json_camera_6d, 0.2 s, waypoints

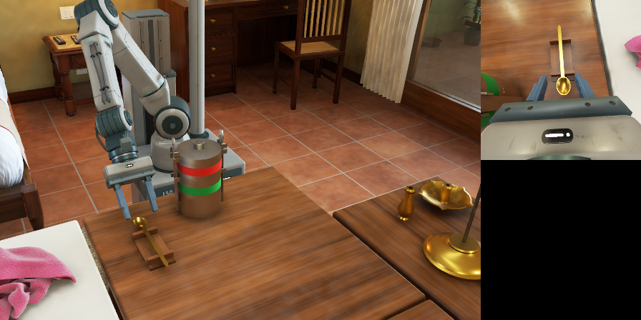R -235 119 1128, 32 94 -14, -87 23 -44, 56. Base. Camera 1530, 2 -87 -50
{"arm": {"position": [-0.235, 0.119, 1.128], "rotation": [0.378, -0.264, -0.887, -0.869, 0.230, -0.439], "gripper": 0.056}, "base": [0.000, 0.000, 0.000]}

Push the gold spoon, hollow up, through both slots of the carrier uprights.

{"arm": {"position": [-0.238, 0.143, 1.138], "rotation": [0.378, -0.263, -0.887, -0.869, 0.230, -0.439], "gripper": 0.056}, "base": [0.000, 0.000, 0.001]}
